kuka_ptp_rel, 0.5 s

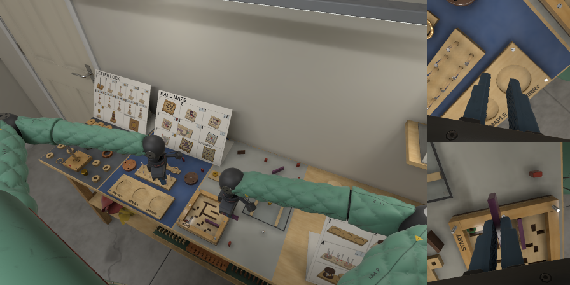R joints 89 34 -108 124 -99 75 0, 556 -31 112, -5 0 -100, -100 -3 5, 7. L joints 84 66 -100 131 77 -80 7, 558 284 135, 0 -1 -100, -87 -50 1, 21. Torso joints 780. Base. Camera 148 -209 989, 59 34 -73, 47 -88 -4

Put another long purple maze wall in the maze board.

R: PTP_REL {A1 -2.50, A2 -11.73, A3 1.44, A4 -11.89, A5 2.52, A6 -0.70, A7 0.53}
R: GRIP(0.0)
L: PTP_REL {A1 0.91, A2 3.44, A3 0.71, A4 -0.68, A5 1.58, A6 -0.28, A7 -0.27}
SET_torso({t1 -4.3})
